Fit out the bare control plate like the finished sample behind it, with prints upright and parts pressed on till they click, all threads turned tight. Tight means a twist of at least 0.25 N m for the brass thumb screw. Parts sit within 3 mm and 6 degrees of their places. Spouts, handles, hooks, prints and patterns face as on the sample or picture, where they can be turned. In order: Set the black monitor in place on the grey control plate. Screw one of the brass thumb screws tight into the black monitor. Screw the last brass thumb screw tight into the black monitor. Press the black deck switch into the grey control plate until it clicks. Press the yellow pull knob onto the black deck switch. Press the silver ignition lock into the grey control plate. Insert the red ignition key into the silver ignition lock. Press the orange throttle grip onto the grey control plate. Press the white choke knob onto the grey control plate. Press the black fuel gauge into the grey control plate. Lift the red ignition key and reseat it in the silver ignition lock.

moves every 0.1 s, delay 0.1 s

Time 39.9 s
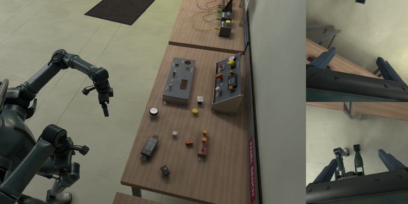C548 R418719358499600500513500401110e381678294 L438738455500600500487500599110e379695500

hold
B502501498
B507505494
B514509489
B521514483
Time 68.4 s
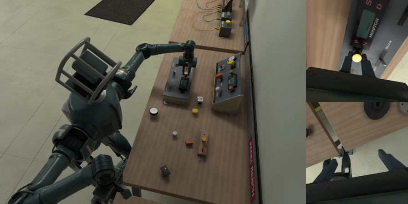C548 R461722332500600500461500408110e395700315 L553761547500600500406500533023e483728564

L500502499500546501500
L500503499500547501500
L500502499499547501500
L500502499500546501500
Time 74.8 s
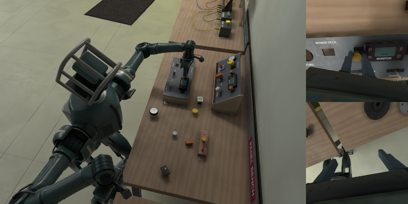C548 R461722332500600500461500408110e396701315 L553761547500600501435501424023e483726564

L500500498499554501500
Re500500499 L500500498499554501500e501503500
L500501498499554501500
L500501498499555501500
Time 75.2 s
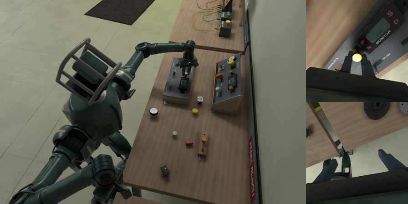C548 R461722332500600500461500408110e396701315 L553761547500600501400500494023e483727564

L500501498500555501500
L500501498500554501500
L499501498500554501500
L499501498500555501500
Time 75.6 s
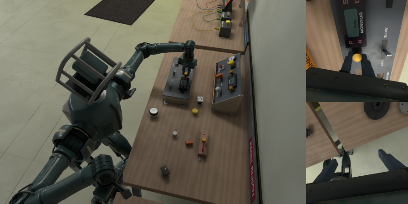C548 R461722332500600500461500408110e396701315 L553761547501600501427500568023e482726564

L499501498500555502500
L499501498500553502500
L499501499500536501500
L499501499500515501500
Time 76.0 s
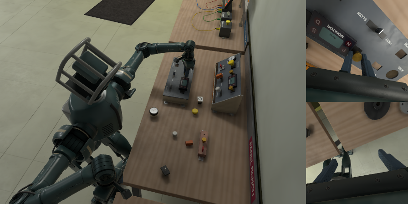C548 R461722332500600500461500408110e396701315 L553761547501600500496500600023e482726564

hold
hold
L500500500500500500500
hold
hold
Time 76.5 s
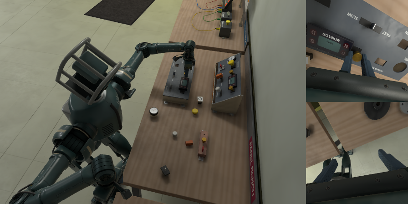C548 R461722332500600500461500408110e396701315 L553761547501600500502500600023e483726564

hold
L500500500500499500510
L500500500500500500509
L500500500500500500500
hold
L500500500500494500500
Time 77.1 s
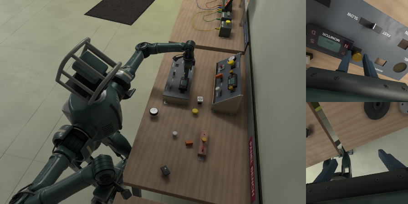C548 R461722332500600500461500408110e396701315 L553761547501600500502500600032e483726564

L499500499500473501500
L499501499500452500500
L500501500500443500500
L500500500500442500500
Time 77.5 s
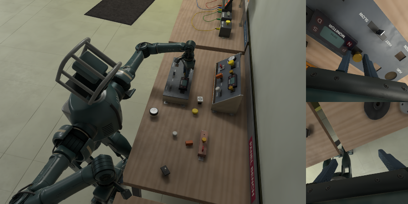C548 R461722332500600500461500408110e396701315 L553762547500600501455500589032e483726564

L500500500500442500500
L500500500500442499500
L500499500500442499500
L499500500500442500500
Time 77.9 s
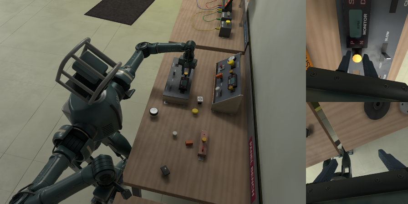C548 R461722332500600500461500408110e396701315 L553761547500600500403500523032e482725564

L500500500500441500500e501502501
L500500500501441500500
L500500500501442500500
L500500500500442499500
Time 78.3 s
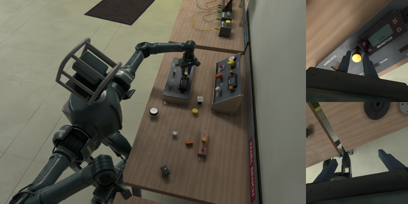C548 R461722332500600500461500408110e396701315 L553761547499600501420500440032e483726564

L500499500500442499500
L500500500500441500500
L500500500500442500500
Re500499500 L500500500501442499500e501503500
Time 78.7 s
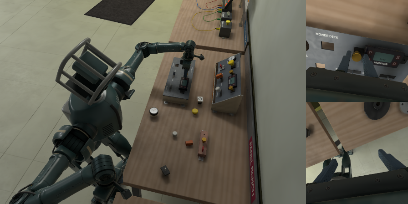C548 R461722332500600500461500408110e396701315 L553761547500600500494500400032e483725564

L500500500501442499500
L501500499500441499500
L500500500500441500500
L500500500500442500500
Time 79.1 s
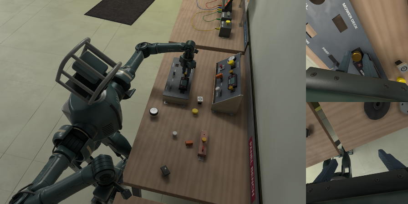C548 R461722332500600500461500408110e396701315 L553762547500600500573500431032e483726564

L500500500500441500500
L500500500500442500500
L500499500500442499500
L500500500500447499500
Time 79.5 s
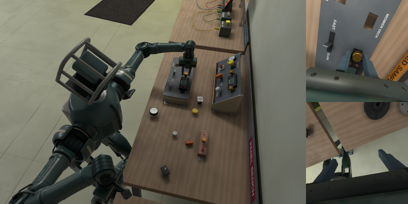C548 R461722332500600500461500408110e396701315 L553761547500600500599500511032e483725564

L500500500500468500500
L500500500
hold
L500500500500500500500
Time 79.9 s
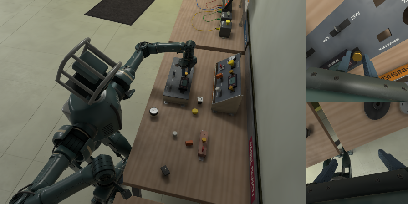C548 R461722332500600500461500408110e396701315 L553761547500600500587500549032e482725564

hold
hold
L500500500500500500468
hold
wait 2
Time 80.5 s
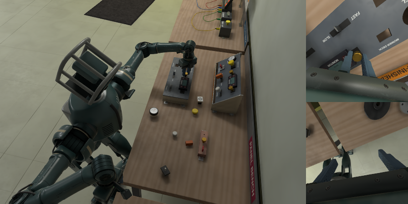C548 R461722332500600500461500408110e396701315 L553761547500600500587500549023e483725564

L499500500500505500500
L499500500500525501500
L499500500500544501500e501502501
L499500500500552501500
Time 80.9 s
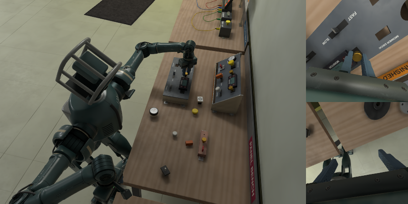C548 R461722332500600500461500408110e396701315 L553761547500600500597500526023e483725564

L500500500500554501500
L500500500500554501500
L500500500500554501500
L500500500500554501500
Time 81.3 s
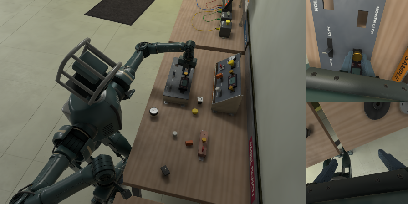C548 R461722332500600500461500408110e396701315 L553761547500600501586500449023e482725564

L500500500500554501500
Re500499500 L500500500500554501500e501503500
L500500499500554501500
L501500499500554500500
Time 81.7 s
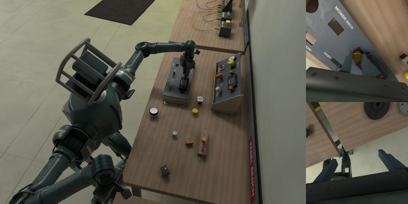C548 R461722332500600500461500408110e396701315 L553761547500600500523500403023e483726564

L501500499500554500500
L501500499500554501500
L501500499500554501500
L500501499499554500500
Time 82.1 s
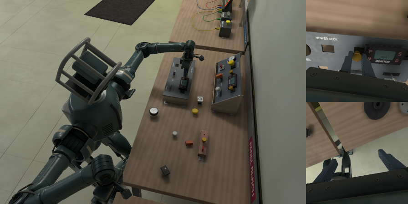C548 R461722332500600500461500408110e396701315 L553761547500600501446501416023e483725564

L500501498499554500500
L500501498499555501500
L500501498500555501500
L500501498500554501500e502502500
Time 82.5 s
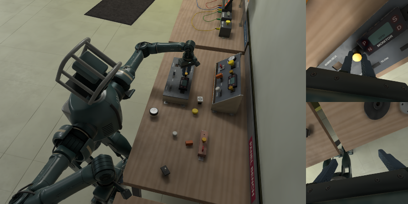C548 R461722332500600500461500408110e396701315 L553761548500600501402501481023e482725564

L500501498499554501500
L500501498499555501500
L499501498500555501500
L499501498500554501500
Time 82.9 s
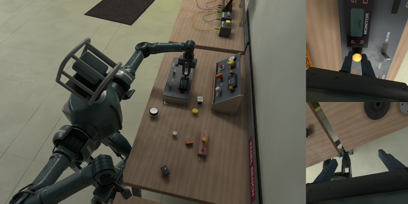C548 R461722332500600500461500408110e396701315 L553761547501600500419500558023e482725564

L499501498500554501500
L499501498500554502500
L499501498500549502500
L499501499500530501500
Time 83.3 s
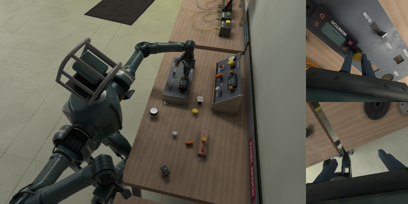C548 R461722332500600500461500408110e396701315 L553761547501600500484500599023e482725564

hold
hold
L499501499500500501510
L499501499500500501509
